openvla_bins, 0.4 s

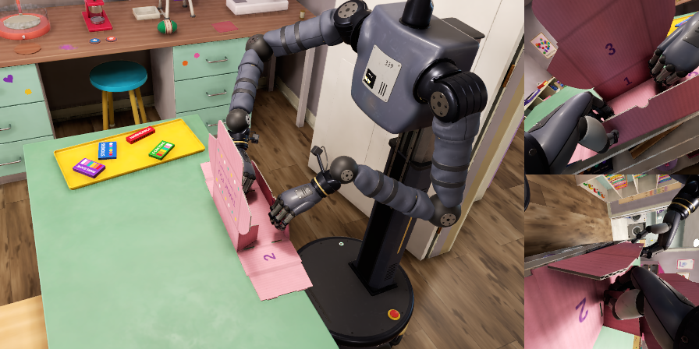R -90 59 1446, -51 85 14, 70 50 -51, 0, tips 22 47 120, 20 60 125, 4 52 122, -12 54 122, -28 56 109. L 53 119 1336, -32 70 64, 87 -6 49, 18, tips 11 -32 122, 20 -64 124, 4 -66 124, -12 -66 122, -28 -67 109. Base. Camera 1853, 7 -76 -64

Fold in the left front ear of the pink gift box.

128 128 128 128 128 128 0 128 128 128 128 128 128 128 128 128 128 128 128 128 128 128 126 134 123 129 121 122 129 132 141 129 129 123 129 128 122 129 128 123 128 128 123 128 128 128 128
